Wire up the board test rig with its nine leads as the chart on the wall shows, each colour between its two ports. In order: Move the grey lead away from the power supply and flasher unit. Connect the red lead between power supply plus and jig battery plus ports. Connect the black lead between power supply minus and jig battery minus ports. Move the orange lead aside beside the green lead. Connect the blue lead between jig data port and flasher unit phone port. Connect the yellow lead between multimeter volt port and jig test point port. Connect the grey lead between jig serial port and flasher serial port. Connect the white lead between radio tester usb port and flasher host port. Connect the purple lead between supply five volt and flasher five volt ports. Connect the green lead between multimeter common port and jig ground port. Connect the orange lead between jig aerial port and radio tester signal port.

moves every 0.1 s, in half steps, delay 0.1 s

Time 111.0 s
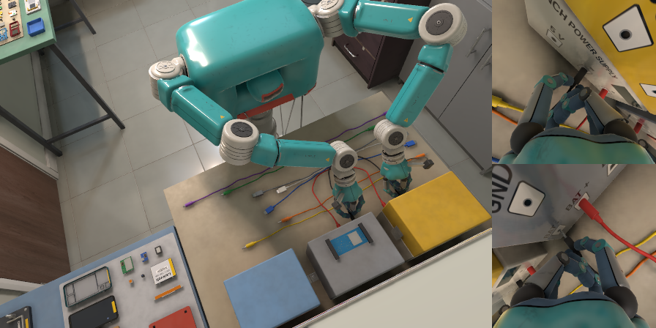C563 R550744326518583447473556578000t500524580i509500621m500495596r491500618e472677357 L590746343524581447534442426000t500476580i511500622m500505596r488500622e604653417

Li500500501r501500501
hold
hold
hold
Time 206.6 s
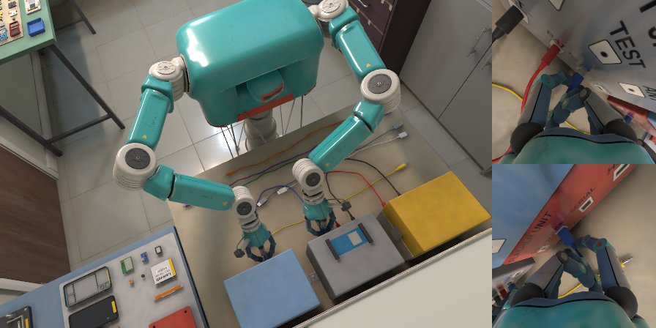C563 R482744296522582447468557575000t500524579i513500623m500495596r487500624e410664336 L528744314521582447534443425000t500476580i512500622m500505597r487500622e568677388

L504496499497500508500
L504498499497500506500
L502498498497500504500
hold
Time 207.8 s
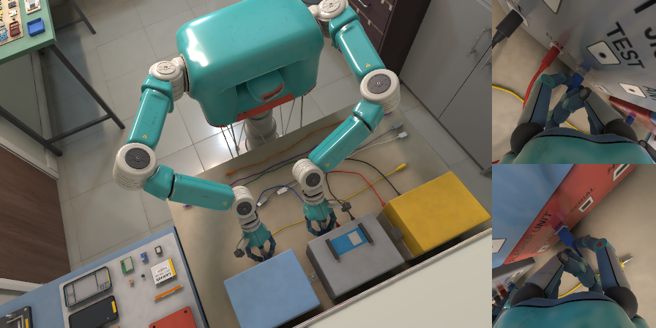C563 R482744296522582447468557575000t500524580i513500623m500495597r487500624e410664336 L529744314522582447531443424000t500476580i512500622m500505597r487500622e566677388

L509496497495510507500
L507498495495502505500
L501498492498490502500
L501498492500496498500
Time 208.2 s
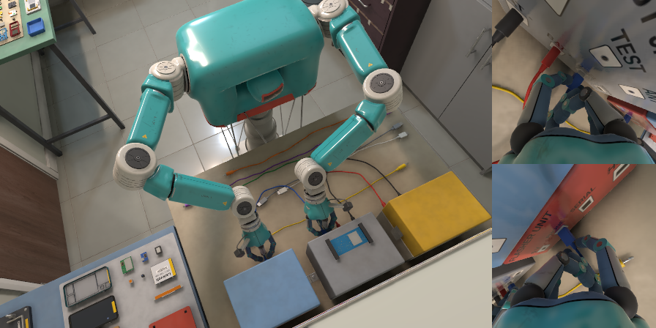C563 R482744296522582447468557575000t500524580i513500623m500495597r487500624e410664336 L529744314519582446534443425000t500476579i512500622m500505597r487500622e568677389

L505496497501506496500
hold
L502498498500500498500
L500498498500498498500
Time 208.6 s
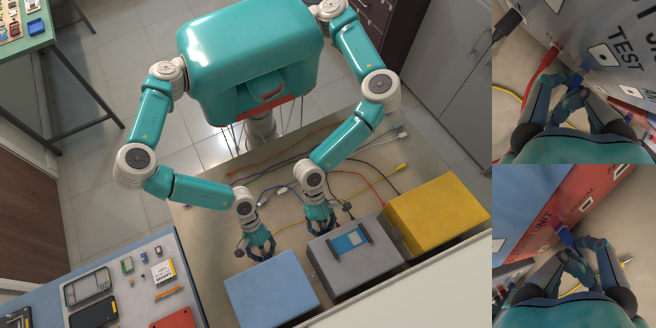C563 R482744296522582447468557575000t500524579i513500623m500495596r487500624e410664336 L529744313520582447533443425000t500476580i512500621m500505597r487500622e568677388

hold
hold
L503496496
hold
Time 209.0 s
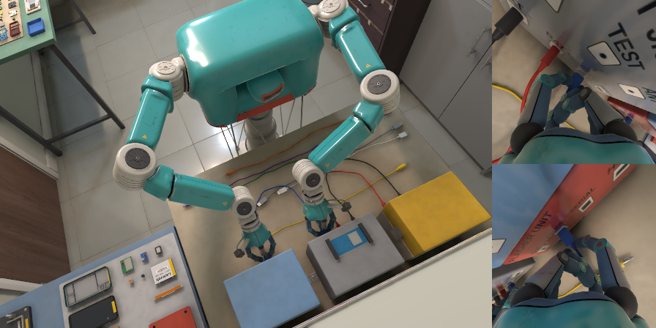C563 R482744296522582447468557575000t500524580i513500623m500495597r487500624e410664336 L529744313521582447533443425000t500476580i512500622m500505597r487500622e567677388

L505496495500504498500
L507496495501506496500
L503496494501496496500
L501498492500488498500
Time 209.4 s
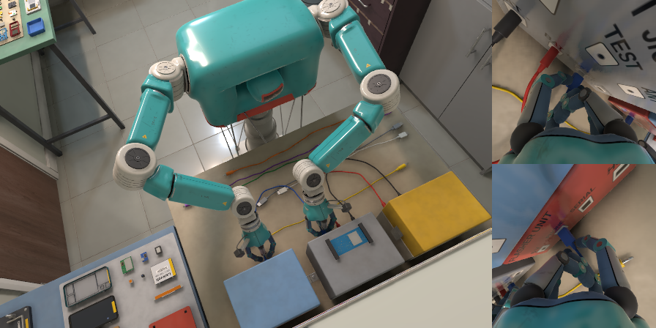C563 R482744296522582447468557575000t500524580i513500623m500495597r487500624e410664336 L529744313521582447531443424000t500476580i512500621m500505597r487500622e567677388

L503498494497498504500e502496500
L509496495495510509500
L507496495495502507500
L503498492498488502500
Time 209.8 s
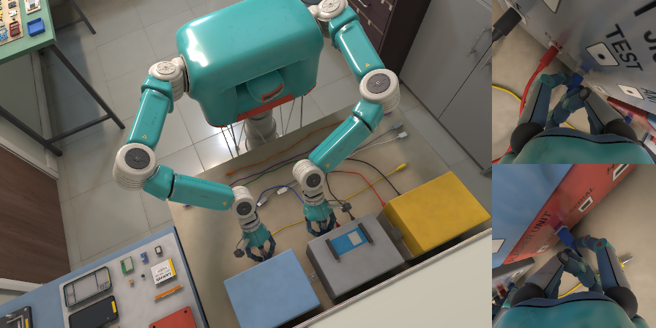C563 R482744296522582447468557575000t500524580i513500623m500495597r487500624e410664336 L529744313519583447533444424000t500476580i512500621m500505597r487500622e568676388

L501498492501494496500
L507496495501508494500
L507496497
L503498496498498498500
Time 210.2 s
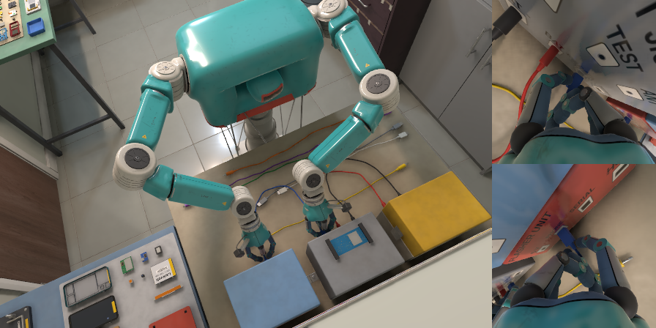C563 R482744296522582447468557575000t500524580i513500623m500495597r487500624e410664336 L529744313521582447533443424000t500476579i512500621m500505597r487500622e567676388

L501498496
hold
hold
L505498497496500499500
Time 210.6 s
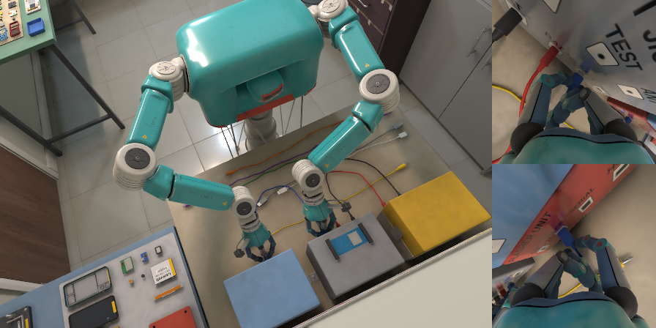C563 R482744296522582447468557575000t500524579i513500623m500495597r487500624e410664336 L529744313522582447533443425000t500476580i512500621m500505597r487500622e567676388

L503500496492500497500
L505500497492500497500
L505500497492500497500
L505500497
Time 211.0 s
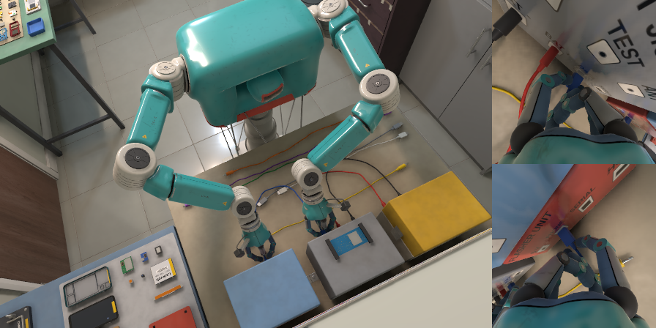C563 R482744296522582447468557575000t500524580i513500623m500495597r487500624e410664336 L529744313523580444532440427000t500476580i512500621m500505597r487500622e567676388

hold
hold
Li501500498r499500498
Li507500499r493500499
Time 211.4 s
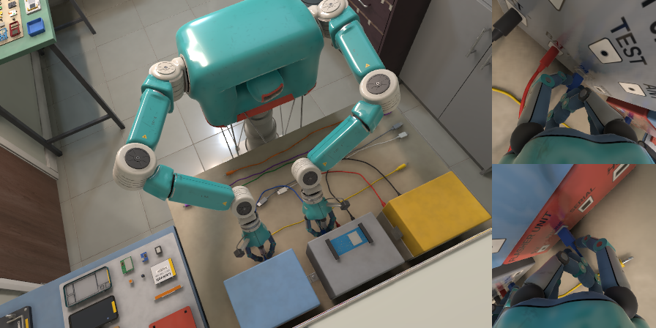C563 R482744296522582447468557575000t500524580i513500623m500495597r487500624e410664336 L529744313523579443532438428000t500476580i512500621m500505597r487500622e567677388

Li507500499r493500499
Li507500499r493500499
Li506500501r495500501
Li503500502r499500502
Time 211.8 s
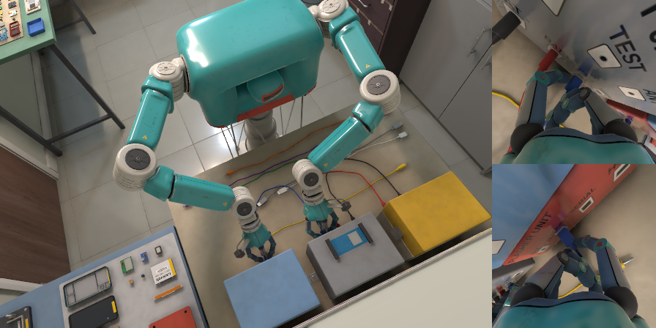C563 R482744295522582447468557576000t500524580i513500623m500495597r487500624e410664336 L529744312523579443532438428000t500476580i518500620m500505597r481500621e567677388

Li501500503
Li499500502
hold
hold
L497498506
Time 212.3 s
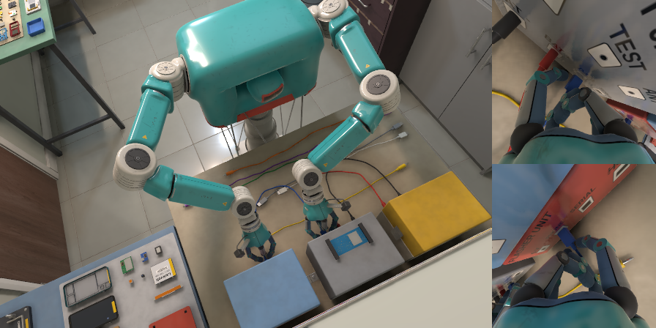C563 R482744296522582447468557575000t500524580i513500623m500495597r487500624e410664336 L529744312523579443532438428000t500476580i520500623m500505597r480500623e567677388

L495498509502498500500
L494498513504498501500
L491498517506500501500
L493498517506500499500
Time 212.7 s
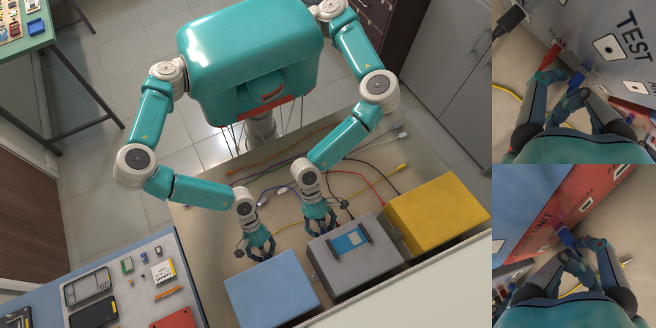C563 R482744295522582447468557575000t500524580i513500623m500495597r487500624e410664336 L528745314524580445533440427000t500476580i520500623m500505597r480500623e567677388

L494498513
L495498509502500500500
L497498508
hold
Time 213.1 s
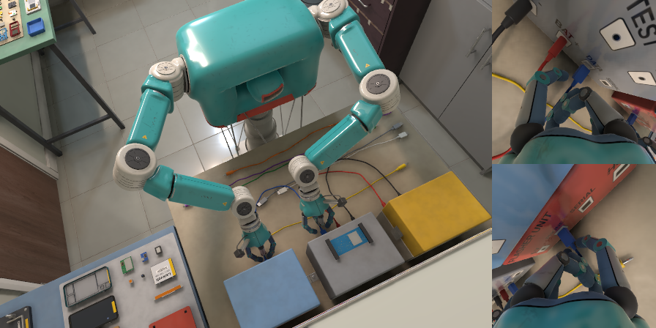C563 R482744295522582447468557575000t500524580i513500623m500495597r487500624e410664336 L527745317524581447533442426000t500476579i520500623m500505597r480500623e567676388

hold
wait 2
Li493500501r507500501
hold
Li493500500r507500500
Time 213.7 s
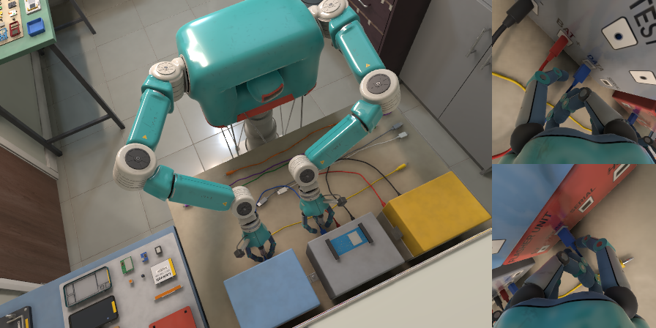C563 R482744295522582447468557575000t500524580i513500623m500495597r487500624e410664336 L527745317524581447533442426000t500476580i519500623m500505597r480500623e567676388

Li493500500r507500500
Li492500499r508500499
hold
hold
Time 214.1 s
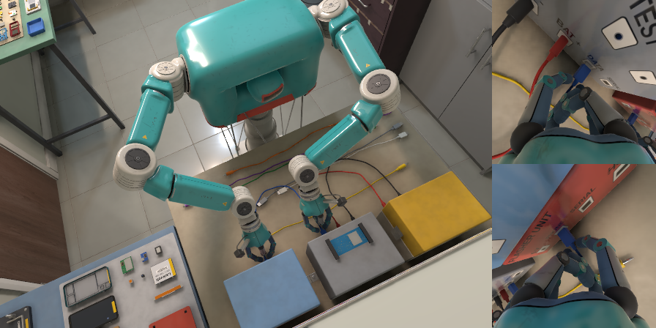C563 R482744295522582447468557575000t500524580i513500623m500495597r487500624e410664336 L527745317524581447533442426000t500476579i511500624m500505597r489500624e567676388

hold
Li496500499r505500499
Li495500499r507500498
Li493500498r508500497
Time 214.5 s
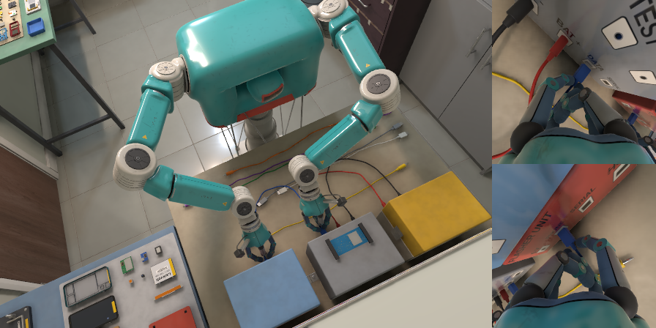C563 R482744295522582447468557575000t500524579i513500623m500495597r487500624e410664336 L527745317524581447533442426000t500476580i508500624m500505597r492500624e567676388

Li492500497r509500496
L500496500i491500495r510500494
L500494498i491500494
L501492496
L503492492
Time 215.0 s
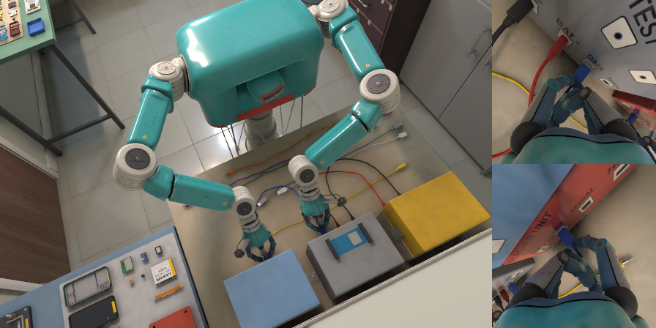C563 R482744296522582447468557575000t500524580i513500623m500495597r487500624e410664336 L527745317524581447533442425000t500476580i507500624m500505597r493500624e567676388

L506494487i499500499r501500499
L508494485i498500499
L511492483i496500499r501500498
L513494484i495500499r503500498
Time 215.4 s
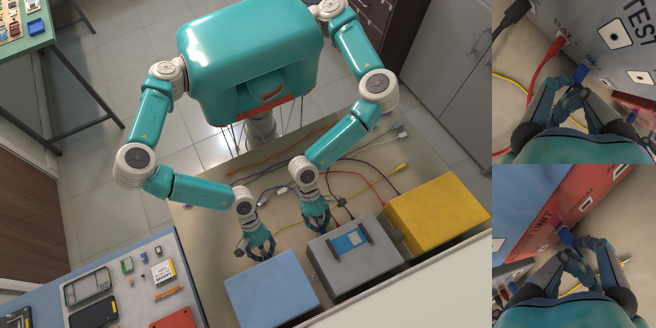C563 R482744296522582447468557575000t500524580i513500623m500495597r487500624e410664336 L527744317523582448533443425000t500476580i508500623m500505597r492500624e566676388

L513496484i494500499r504500498
L508498487i494500499r506500498
L506498485
L505498483
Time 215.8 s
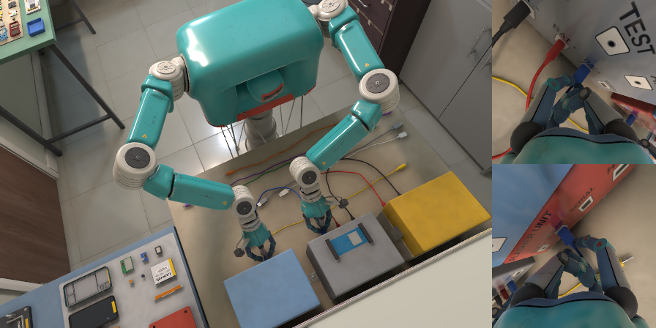C563 R482744296522582447468558575000t500524580i513500623m500495597r487500624e410664336 L528744316523582448533443425000t500476580i507500624m500505597r491500624e566676388

L503496482
L505494483
L507496483498500500500i498500498r502500499
L509496483i499500498
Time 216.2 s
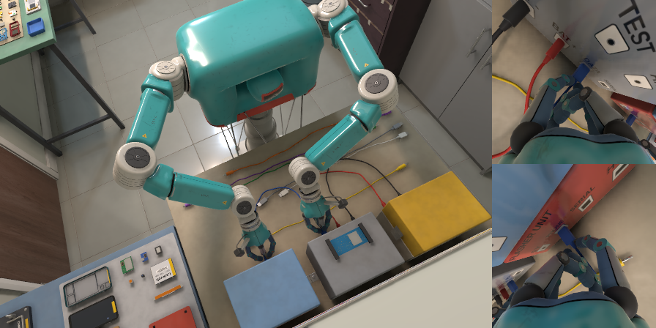C563 R482744296522582447468558575000t500524580i513500623m500495597r487500624e410664336 L527744316523582448533443425000t500476579i508500624m500505597r493500624e566676388

hold
Li497500497r502500498
Li494500497r502500499
Li492500497
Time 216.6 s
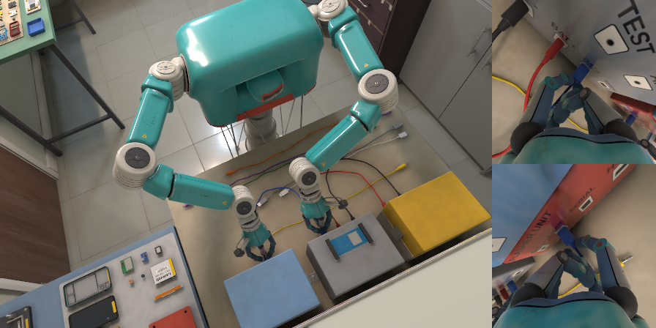C563 R482744296522582447468557575000t500524579i513500623m500495597r487500624e410664336 L527744315523582448533443425000t500476580i509500623m500505597r493500623e566676388

L505496491
L503496494
L500498498
L500498502
